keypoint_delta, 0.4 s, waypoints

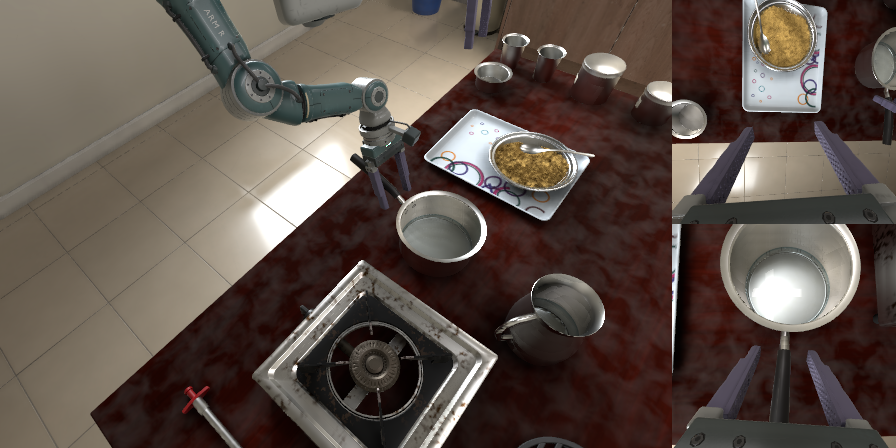R 89 649 546, 25 93 -28, -73 -1 -68, 61. L 283 467 840, 5 97 -23, -55 -17 -82, 80. Camera 730, -5 81 59, 100 6 0

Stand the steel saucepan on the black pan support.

R508549491481500483519500517 L500500500
